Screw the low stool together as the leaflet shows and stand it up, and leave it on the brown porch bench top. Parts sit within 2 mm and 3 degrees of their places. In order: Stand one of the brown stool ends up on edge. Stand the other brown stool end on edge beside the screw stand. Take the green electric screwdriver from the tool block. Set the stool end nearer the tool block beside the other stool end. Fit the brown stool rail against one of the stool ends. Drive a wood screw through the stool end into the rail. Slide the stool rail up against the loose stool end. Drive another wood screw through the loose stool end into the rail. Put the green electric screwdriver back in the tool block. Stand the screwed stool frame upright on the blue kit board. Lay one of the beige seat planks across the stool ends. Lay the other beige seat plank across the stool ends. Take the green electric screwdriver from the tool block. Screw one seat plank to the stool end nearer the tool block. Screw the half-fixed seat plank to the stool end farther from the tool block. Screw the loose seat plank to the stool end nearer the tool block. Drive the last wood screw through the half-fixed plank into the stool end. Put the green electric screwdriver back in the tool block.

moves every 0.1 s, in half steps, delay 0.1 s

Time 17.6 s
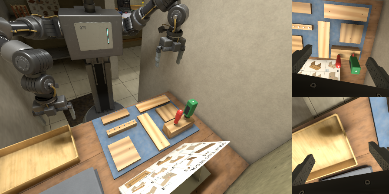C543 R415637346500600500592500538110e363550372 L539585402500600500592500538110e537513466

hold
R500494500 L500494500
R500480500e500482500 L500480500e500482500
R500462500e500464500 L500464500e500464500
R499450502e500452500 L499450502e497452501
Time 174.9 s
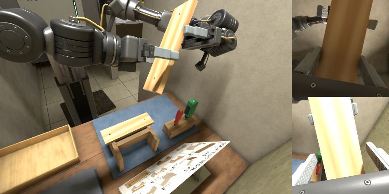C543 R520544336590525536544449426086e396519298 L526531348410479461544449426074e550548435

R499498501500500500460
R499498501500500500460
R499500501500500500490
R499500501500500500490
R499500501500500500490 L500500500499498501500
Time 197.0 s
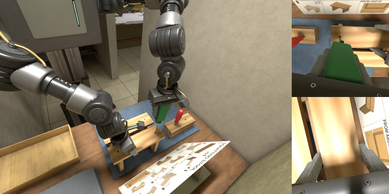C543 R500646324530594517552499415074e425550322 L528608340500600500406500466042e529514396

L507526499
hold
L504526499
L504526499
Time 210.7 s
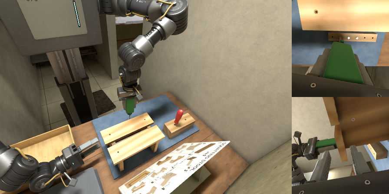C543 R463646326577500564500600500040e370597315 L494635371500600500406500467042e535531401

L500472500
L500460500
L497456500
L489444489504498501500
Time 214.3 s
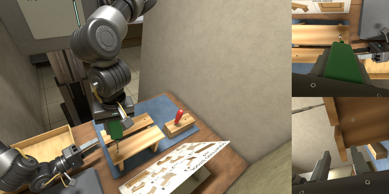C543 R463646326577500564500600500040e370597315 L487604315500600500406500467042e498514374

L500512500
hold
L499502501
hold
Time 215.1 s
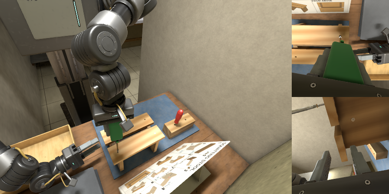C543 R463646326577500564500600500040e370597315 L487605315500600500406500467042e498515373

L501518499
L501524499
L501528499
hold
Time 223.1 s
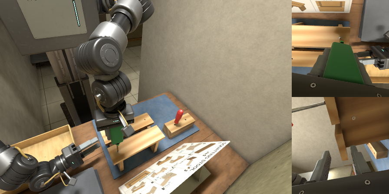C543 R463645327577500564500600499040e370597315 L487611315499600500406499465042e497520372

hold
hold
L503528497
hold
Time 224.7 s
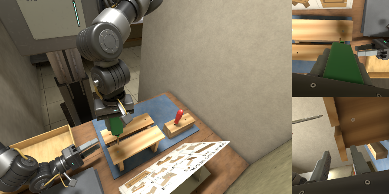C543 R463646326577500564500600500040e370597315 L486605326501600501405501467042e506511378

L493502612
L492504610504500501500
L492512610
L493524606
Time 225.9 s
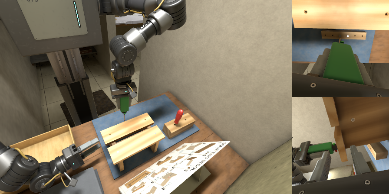C543 R463646326577500564500600500040e369597314 L487629367500600500406500467042e530526395

hold
hold
L500508500
L500518500
L500522500
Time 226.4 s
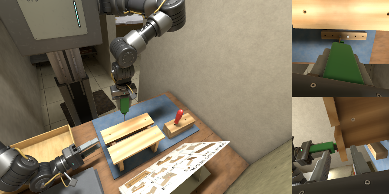C543 R463646326577500564500600500040e369597314 L488631367500600500406500467042e530528395

L500520500
L500516500
L499514501
hold
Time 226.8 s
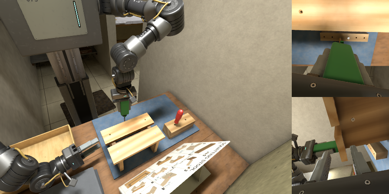C543 R463646326577500564500600500040e369597314 L488634366500600500406500467042e530531394

hold
L501504501
hold
hold
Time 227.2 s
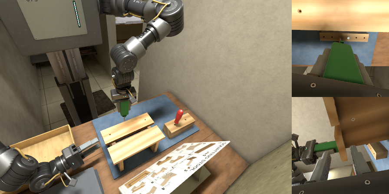C543 R463646326577500564500600500040e369597314 L488635367500600500406500467042e530531394

hold
hold
L500498500
L500486500
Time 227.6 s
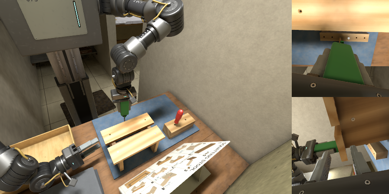C543 R463646326577500564500600500040e369597314 L488635367500600500406500467042e530531394

L500470500
L500458500
L499450499
L501432490506498503500
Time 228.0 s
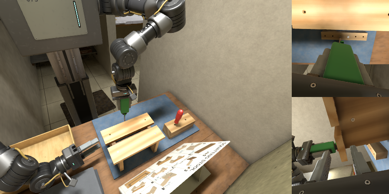C543 R463646326577500564500600500040e369597314 L488628367500600500406500467042e530526395

L504414479511498506500e490432501
L508404463518498507500e480426494
L516402453521498507500e470430487
L525404446518498507500e467436487
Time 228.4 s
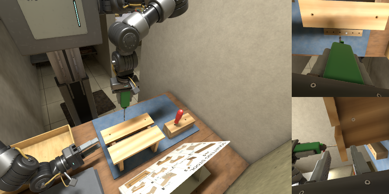C543 R463646327577500564500600500040e370597315 L490610360496599511406500466042e527512395

L535408439510498504500
L547426428497500500500
L551446415486502494500
L551466407480502492500
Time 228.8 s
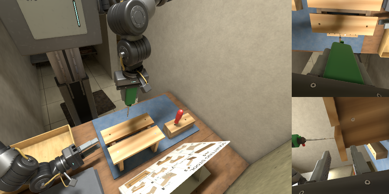C543 R463646326577500564500600500040e370597315 L498594346495599512406499466042e521503392

L542484409479502490500
L530504434483502492500
L516516462489502494500
L507514484
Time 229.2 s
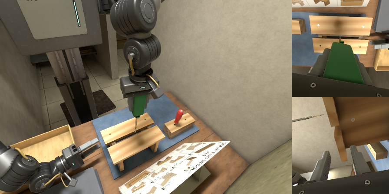C543 R463646326577500564500600500040e370597315 L505594332500600501406500467042e517504389

L503506497
hold
hold
hold
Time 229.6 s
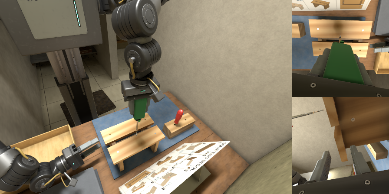C543 R463646326577500564500600500040e370597315 L505595331500600500406500467042e518505389

hold
R510500510 L506498514
R520500517 L514498528
R527498524500502500500 L521498541
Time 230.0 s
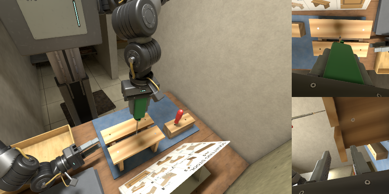C543 R465646328577500564500600500040e371597315 L506595334500600500406500467042e520504391

R528498525 L524498547
R528500525 L524500549
R523500520500500500460 L523500548499500499500e535492541
R513500510 L521500547e533490541
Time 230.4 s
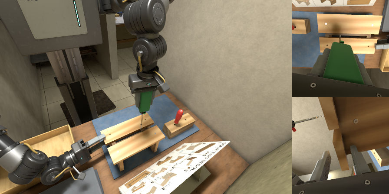C543 R471646333577500564500600500038e373599318 L511596343500600499406500467042e527503399

L521498547e530490541
R503498494 L521498547e531494542
R507496487 L521498547e530494544
R510496484 L520500542e525494540
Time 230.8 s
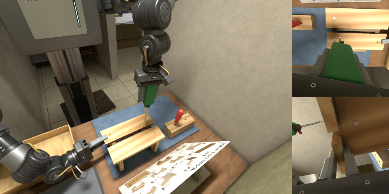C543 R472646332577500564500600500015e375598318 L516596353501600499406500467042e533502407

R510500487 L516500535
L508498520500500500500
hold
R497500500
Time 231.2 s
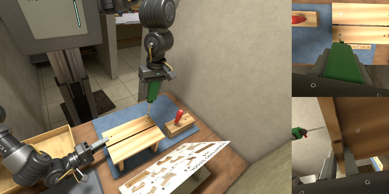C543 R473646330577501564500600499015e378597317 L518596357500600499406500467042e536502411

hold
hold
hold
R501500501
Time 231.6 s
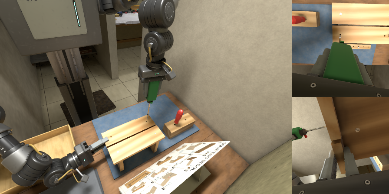C543 R473646330577500564500600500015e378597318 L518596357501600499406500467042e536502411

R501500501 L500500503
L499508501
L499518501
L500522500
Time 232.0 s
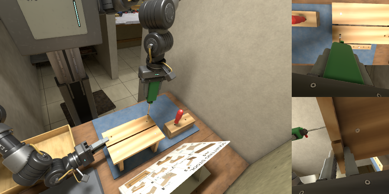C543 R473646330577500564500600500015e378597318 L518598357501600499406500467042e536503411

R500500500 L500520500
L500516500
L499512501
L499512501
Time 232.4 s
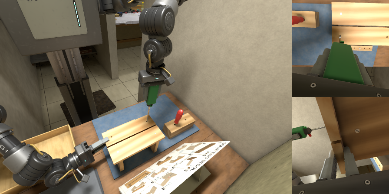C543 R474646330577500564500600500015e379597318 L518602357501600499406500467042e537506410

L499514501
L500514500
L500512500
hold
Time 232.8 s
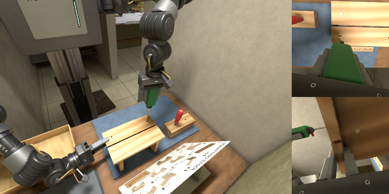C543 R474646330577500564500600500015e379597318 L518605357501600499406500467042e537508409

hold
hold
hold
R501500501 L500506500
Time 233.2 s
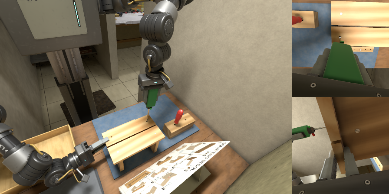C543 R474646330577500564500600500015e379597318 L518606357501600499406500467042e537508409

R503500500 L501514499
R504502499 L501522499
L503530500
L503532500
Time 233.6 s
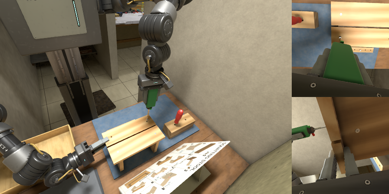C543 R473646330577500563500600500015e380597318 L518606357501600498406501467042e537509408

R506502497
L507532501501500501500
L507532501
L506534500
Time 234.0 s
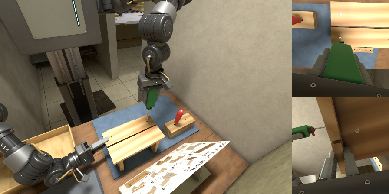C543 R474646330577500564500600499015e380597318 L518606357501600499406500466042e537509408

hold
hold
L507534499
hold
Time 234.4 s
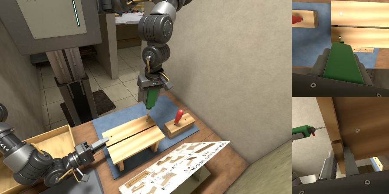C543 R474646330577500564500600499015e380597318 L518606357501600499406501466042e537509408

hold
L504534499
hold
hold
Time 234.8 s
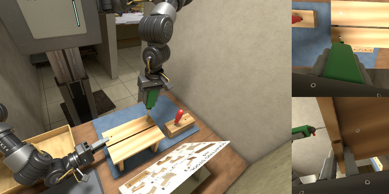C543 R474646330577500564500600499015e380597318 L518607357501600499406501466042e537510408

hold
hold
hold
hold
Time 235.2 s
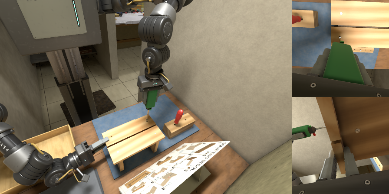C543 R474646330577500564500600499015e380597318 L518607357501600499406501466042e537510408

hold
hold
R506504494
R508506494
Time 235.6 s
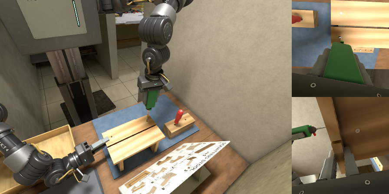C543 R474646330577500564500600499015e380597318 L518608357501600499406501466042e537510408

R508504494
hold
hold
R506504497
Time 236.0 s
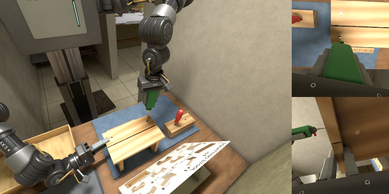C543 R474646329577500564500600500015e382596318 L518608357501600499406501466042e537510408

hold
hold
L506526497
L506530497
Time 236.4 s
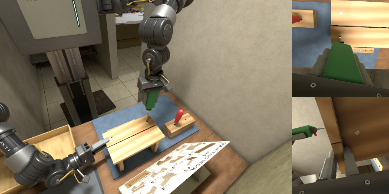C543 R474646329577500564500600500015e382596318 L518608357501600499406500466042e537510408

L506530497
L506530497
hold
L506530497
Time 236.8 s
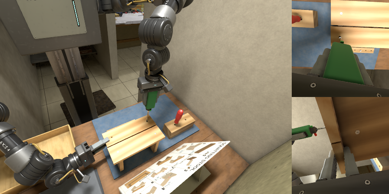C543 R474646330577500564500600500015e382596318 L518609357501600500406501466042e537511407

L506530497
hold
hold
L506530497
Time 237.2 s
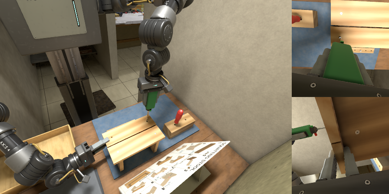C543 R474646330577500564500600500015e382596318 L518609357501600500406501466042e537511407

hold
hold
hold
L506528497
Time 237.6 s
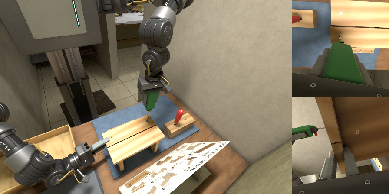C543 R474646330577500564500600500015e382596318 L518609357501600500406501465042e537511407

L506528497
L506528497
hold
L506528497
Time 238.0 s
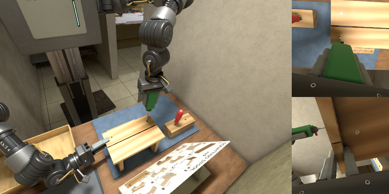C543 R474646330577500564500600500015e382596318 L518609357501600500406500465042e537512407

hold
hold
L506528497
hold
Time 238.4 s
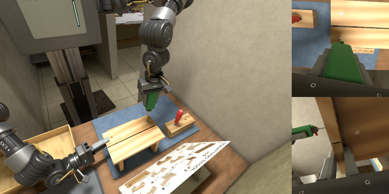C543 R474646330577500564500600500015e382596318 L518610357501600500406500466042e537512407

L506528497
hold
L506528497
hold
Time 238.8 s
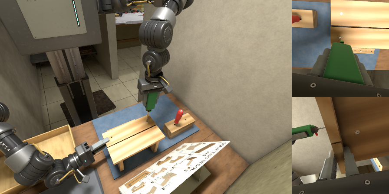C543 R474646330577500564500600500015e382596318 L518610357501600500406501465042e537512407

L506528497
hold
L506528497
L506528497
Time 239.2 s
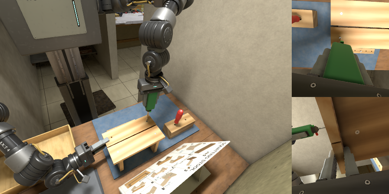C543 R474646329577500564500600500015e382596318 L518610357501600500406501465042e537512407

hold
R507504499500502500500 L506528497
hold
L506528497
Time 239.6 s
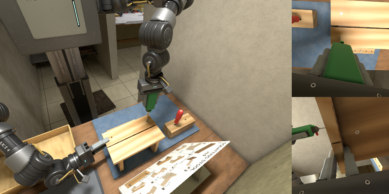C543 R474646330577500564500600500015e381596318 L518610357501600500406501465042e537512407

hold
L506528497
hold
L506528497
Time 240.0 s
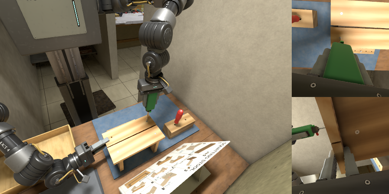C543 R474646329577500564500600500015e381596318 L518611357501600500406501465042e537512407

hold
hold
hold
hold
